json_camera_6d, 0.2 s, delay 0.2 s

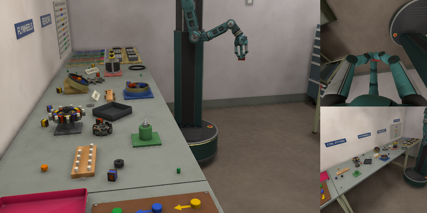R 586 -358 2211, 16 88 44, -72 -20 67, 4, tips 0 -7 152, 6 3 152, -14 8 152. Base. Camera 1321, -2 -94 -34
{"arm": {"position": [0.586, -0.358, 2.211], "rotation": [-0.677, 0.421, -0.603, -0.718, -0.200, 0.667], "gripper": 0.004, "thumb": [0.000, -0.007, 0.152], "index": [0.006, 0.003, 0.152], "middle": [-0.014, 0.008, 0.152]}, "base": [0.000, 0.000, 0.000]}

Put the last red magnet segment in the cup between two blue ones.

{"arm": {"position": [0.585, -0.357, 2.209], "rotation": [-0.677, 0.423, -0.602, -0.718, -0.201, 0.667], "gripper": 0.000, "thumb": [0.000, -0.001, 0.149], "index": [-0.005, -0.003, 0.145], "middle": [-0.004, 0.002, 0.147]}, "base": [0.054, -0.004, -0.158]}
